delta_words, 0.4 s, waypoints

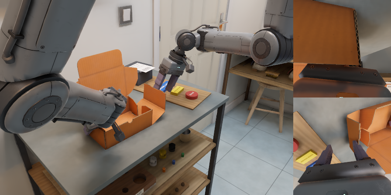R 59 431 865, -39 92 -7, -70 -34 -62, 65. L -203 491 671, -48 76 43, -74 -9 -67, 16. Base. Camera 522, -1 48 88, 100 2 0

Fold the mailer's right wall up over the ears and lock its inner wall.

R left 44 down 1 near 38 tipnear 1 cw 3 tipleft 11 open 1 L right 3 down 13 near 5 tipaway 1 tipleft 3 close 6 B500500500
